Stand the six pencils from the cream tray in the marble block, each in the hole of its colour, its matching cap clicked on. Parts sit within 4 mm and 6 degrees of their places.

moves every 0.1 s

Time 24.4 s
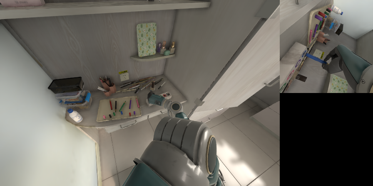C548 R521629367485523596401498485001t516536624i516557626m507545563r490543556l478542551e566623246 E447547

R499505499
R499503499
R499502500
R499502499
R499503499
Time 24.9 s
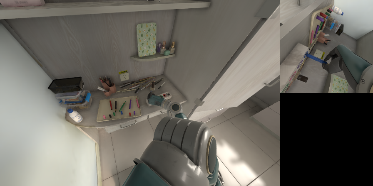C548 R521631367485523596401498485001t516536624i516557626m507545563r490543556l478542551e565624246 E447547

R499503499
R499504500
R499505500
R499499500t504510497
hold
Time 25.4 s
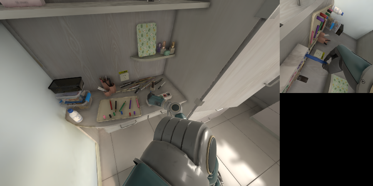C547 R521631367485523596401498485001t516535624i516557626m507545563r490543556l478542551e565624246 E447547

hold
hold
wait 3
R499499499
R500498499
hold
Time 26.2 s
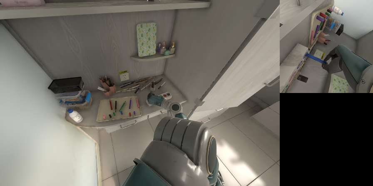C548 R521631367485523596401498485001t517535624i516557626m507545563r490543556l478542551e565624246 E447547

R500498499
R501498499499500499500
R501499499
hold
R499501499
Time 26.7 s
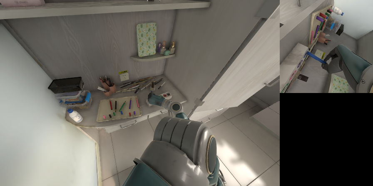C548 R522631367485524596401498485001t518535624i516557626m507545563r490543556l478542551e566623246 E447547

R499502499
R499502500t500510497
R499503500
R499503500
R499500500
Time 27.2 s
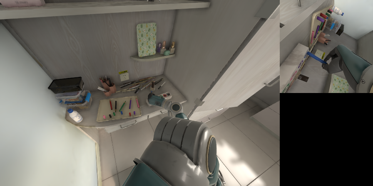C547 R522631367485524596401498485001t516535624i516557626m507545563r490543556l478542551e566624246 E447547

hold
hold
hold
R499500499
hold
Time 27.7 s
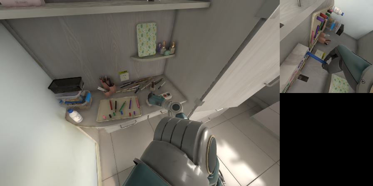C547 R522631367485524596401498485001t516535624i516557626m507545563r490543556l478542551e566623246 E447547

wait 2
R499499499
R499498499
R499497500
R499496500501500500500
R499497500502500499500
